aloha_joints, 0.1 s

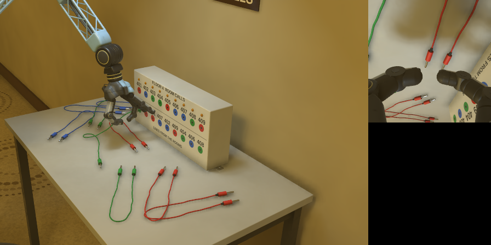R joints -44 57 -51 120 -111 -28 111, 647 -34 107, 12 -24 -96, 96 29 5, 20, tips 0 -23 158, 30 124 157, 0 21 160, -30 122 160. Torso joints 663. Base. Camera 137 -1589 888, 40 81 -43, 90 -43 3
[-0.774, 1.003, -0.895, 2.087, -1.942, -0.489, 1.933, 0.13, 0.000, -0.023, 0.158, 0.030, 0.124, 0.157, 0.000, 0.021, 0.160, -0.030, 0.122, 0.160, 0.663, 0.000, 0.000, 0.000]

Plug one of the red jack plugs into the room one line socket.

[-0.763, 1.071, -0.903, 2.033, -1.955, -0.518, 2.053, 0.13, 0.000, -0.022, 0.158, 0.030, 0.124, 0.157, 0.000, 0.021, 0.160, -0.030, 0.126, 0.156, 0.663, 0.000, 0.000, 0.000]
